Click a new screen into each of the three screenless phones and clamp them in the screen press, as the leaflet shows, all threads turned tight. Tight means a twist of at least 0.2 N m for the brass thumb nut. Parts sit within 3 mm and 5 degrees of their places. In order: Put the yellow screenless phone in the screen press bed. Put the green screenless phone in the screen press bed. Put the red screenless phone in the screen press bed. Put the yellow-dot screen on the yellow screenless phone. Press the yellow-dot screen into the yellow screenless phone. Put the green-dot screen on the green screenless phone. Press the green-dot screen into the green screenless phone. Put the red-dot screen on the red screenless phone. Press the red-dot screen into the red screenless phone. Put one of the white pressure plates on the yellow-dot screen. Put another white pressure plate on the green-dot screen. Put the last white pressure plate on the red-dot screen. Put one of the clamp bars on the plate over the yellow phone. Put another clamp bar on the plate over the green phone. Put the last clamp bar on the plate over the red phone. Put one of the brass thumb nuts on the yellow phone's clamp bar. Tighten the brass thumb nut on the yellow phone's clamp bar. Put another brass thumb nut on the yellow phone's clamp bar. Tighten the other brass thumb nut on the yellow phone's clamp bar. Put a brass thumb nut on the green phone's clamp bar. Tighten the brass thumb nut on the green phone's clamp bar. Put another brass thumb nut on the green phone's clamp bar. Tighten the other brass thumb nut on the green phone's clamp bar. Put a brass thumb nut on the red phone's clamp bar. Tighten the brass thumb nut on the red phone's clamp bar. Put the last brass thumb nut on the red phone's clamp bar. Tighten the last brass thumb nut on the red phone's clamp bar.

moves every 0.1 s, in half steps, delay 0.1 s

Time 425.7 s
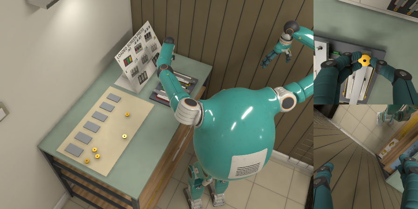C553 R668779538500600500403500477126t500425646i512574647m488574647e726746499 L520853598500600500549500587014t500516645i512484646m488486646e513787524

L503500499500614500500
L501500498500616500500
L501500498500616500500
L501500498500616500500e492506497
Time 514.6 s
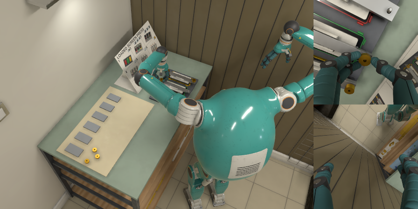C553 R668779538500600500403500477126t500425646i512574647m488574647e726746499 L508854577501600501403500526018t500518646i512482647m488484647e483780507

L500500500501610503500t500487494i500513496m500512495
L500500500501610503500t500483492i500515495m500514494
L499500502500612500500t500482491i500515494m500515494
L499498502500612500500t500480491i500516494m500516494
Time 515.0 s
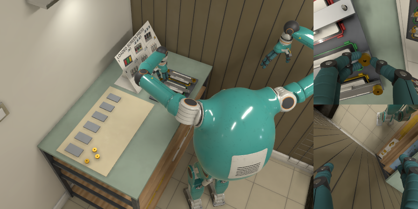C553 R668779538500600500403500477126t500425646i512574647m488574647e726746499 L509854577500600501453499588014t500516645i512484646m488486646e484780508

L500498500502612501500t500480490i500517493m500517493
L500498500502610501500
L500498500502612501500e499492502
L500498500502612501500
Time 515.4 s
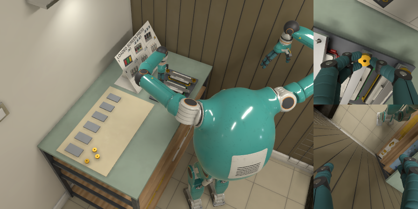C553 R668779538500600500403500477126t500425646i512574647m488574647e726746499 L509854577501600501534499594014t500516645i512484646m488486646e484780508

L500498500502612501500
L500498500502608501500
L500498500502592501500
L500498500502574501500
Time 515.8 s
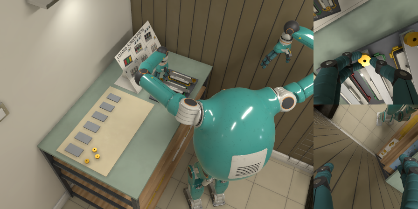C553 R667779538500600500403500477126t500425646i512574647m488574647e726746499 L509854577500600501592500540014t500516645i512484646m488486646e484780508

L500498500500566500500
L500498500501562498500
L500498500501552498500
L500498500502540501500
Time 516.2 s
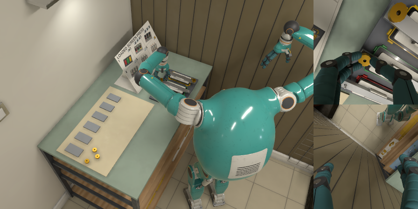C553 R667779538500600500403500477126t500425646i512574647m488574647e726746499 L509854576501600501600500493014t500516645i512484646m488486646e483780508

L500498500500536500500
L500498500500536500500
L500498500500534500500
L500498500500532500500
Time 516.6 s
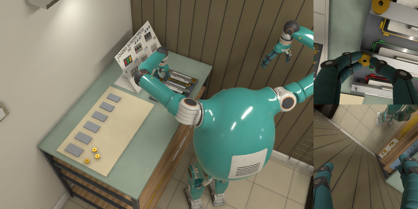C553 R667779538500600500403500477126t500425646i512574647m488574647e726746499 L509854576500600501594500466014t500516645i512484646m488486646e483780508

L500498500500526500500
L500498500500518500500
L502498501500514500500
L502498501501512498500
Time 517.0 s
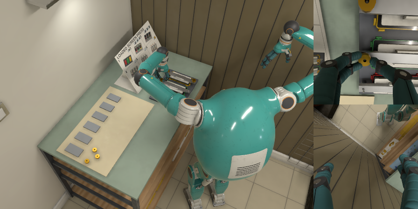C553 R667779538500600500403500477126t500425646i512574647m488574647e726746499 L509854576500600501587500451014t500516645i512484646m488486646e483780508

L500498500501512498500
L500498500500514500500
L502498501500514500500
L502498501500512500500
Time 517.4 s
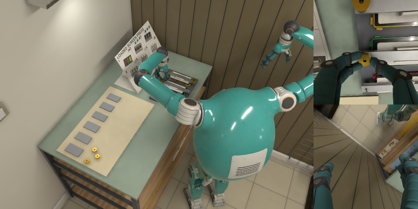C553 R667779538500600500403500477126t500425646i512574647m488574647e726746499 L509854576500600501583500444014t500516645i512484646m488486646e483780507

L502498501500512500500
L502498501500514500500
L502498501500514500500
L502498501500514500500
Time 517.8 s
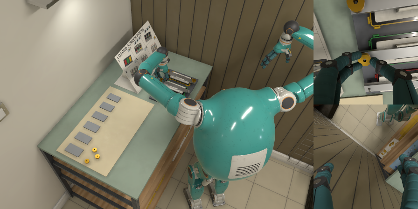C553 R667779538500600500403500477126t500425646i512574647m488574647e726746499 L509854576500600501578500437014t500516645i512484646m488486646e483780507

L502498501500514500500
L502498501501514498500
L500500500500496500500
hold
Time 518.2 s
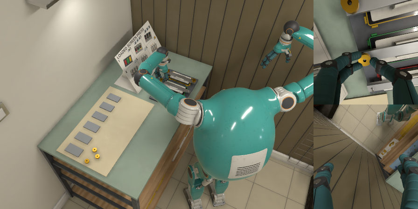C553 R667779538500600500403500477126t500425646i512574647m488574647e726746499 L509854576500600501573500432014t500516645i512484646m488487646e483780507

hold
hold
hold
L500500500500514500500t500479490m500515494
L500500500500524500500
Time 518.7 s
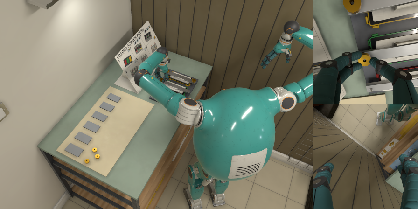C553 R667779538500600500403500477126t500425646i512574647m488574647e726746499 L509854576500600501575501434014t500516645i512484646m488486646e483780507

L500500500500528500500
L500500500500528500500
L500500500500522500500
L501500503500514500500
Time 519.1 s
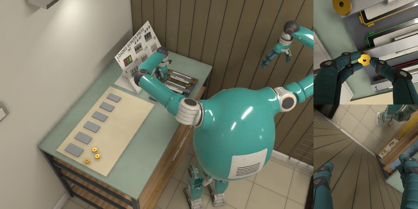C553 R667779538500600500403500477126t500425646i512574647m488574647e726746499 L508854576500600501561501421014t500516645i512483646m488488646e483780507

L503500503500510500500i500520492m500511495
L504498501501510498500
L504500501501510498500
L506500502500508500500
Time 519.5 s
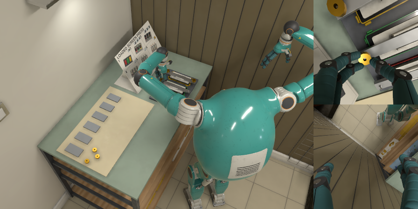C553 R667779538500600500403500477126t500425646i512574647m488574647e726746499 L508854576500600501555501416013t500516644i512483646m488490645e483780507

hold
hold
L505498504501512498500m500509497
L505498504501524498500
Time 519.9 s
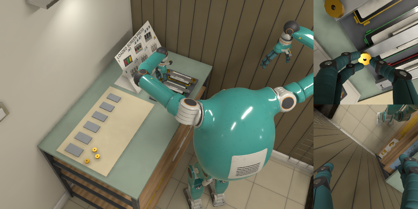C553 R667779538500600500403500477126t500425646i512574647m488574647e726746499 L508854576499600501552501415013t500516644i512483646m488490645e483780507

L505498504500528500500
L505500504500528500500
L507500505500528500500
L507498505501526498500i500521491m500505497
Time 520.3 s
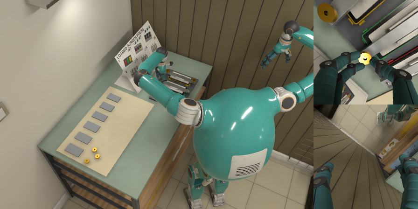C553 R667779538500600500403500477126t500425646i512574647m488574647e726746499 L508854576499600501534501406012t500516644i512482646m488492645e483780507

L508498503501518498500
hold
Li500523491m500503499
L502500501500500500500
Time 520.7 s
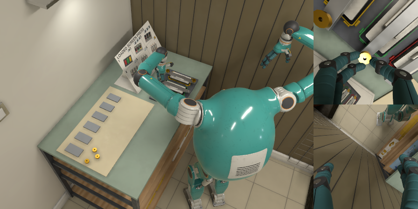C553 R667779538500600500403500477126t500425646i512574647m488574647e726746499 L507854576500600501526501403012t500516644i512481646m488493644e483780507

hold
L502500501
hold
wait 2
Lt500490496i500511496m500501499
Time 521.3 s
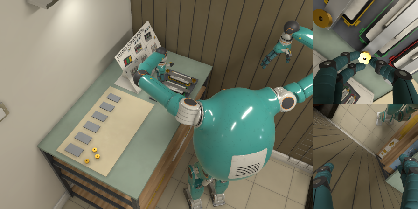C553 R667779538500600500403500477126t500425646i512574647m488574647e726746499 L507854576500600501526501404013t500516645i512480647m488492645e482780507

Lt500501500i500500501m500499500
Lt500502500i500499500m500498500
L502502501t500503500i500498500m500497500
Lt500503500i500497499m500496500
Lt500507500i500494499m500486501
Lt500505501i500495500m500483502
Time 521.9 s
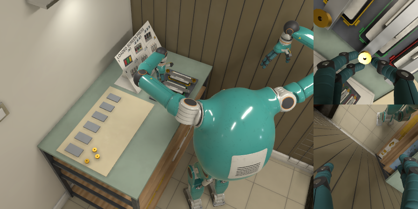C553 R667779538500600500403500477126t500425646i512574647m488574647e726746499 L507854576500600501526501403022t500521645i512477646m488487645e482780507

Li500499500m500484501
Lt500502500m500494501
Lt500501500m500499500
Lm500502500
L500498500
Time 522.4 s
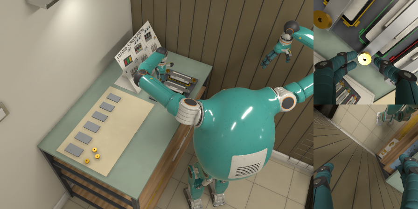C553 R667779538500600500403500477126t500425646i512574647m488574647e726746499 L508854576500600501526501403033t500525645i512475646m488475646e483780507

L500482500
L498456499
L481444481500492500500
L455448453500478500500
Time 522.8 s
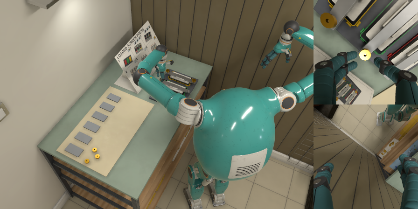C553 R668779538500600500403500477126t500425646i512574647m488574647e726746499 L506847574500600501528501404032t500525645i512475646m488476646e480776505

L431464431500464500500
L415486415500454500500
L413500410498450499500
L413500410498450499500
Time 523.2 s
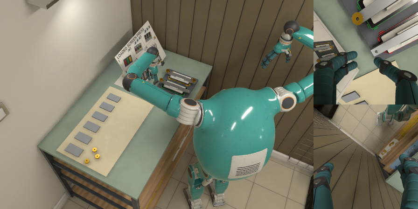C553 R667779538500600500403500477126t500425646i512574647m488574647e726746499 L489842557499600501557501418032t500525645i512475646m488476646e467771487

L417500410500450500500
L417500405500450500500
L420500402500450500500
L422500401499450497500
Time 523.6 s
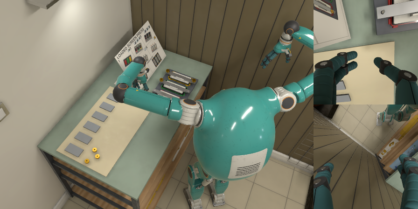C553 R667779538500600500403500477126t500425646i512574647m488574647e726746499 L471842536499600502583502445032t500525645i512475646m488476646e459765464

L427502400499450497500
L427502398500450500500
L428500397500450500500
L431500395498450499500
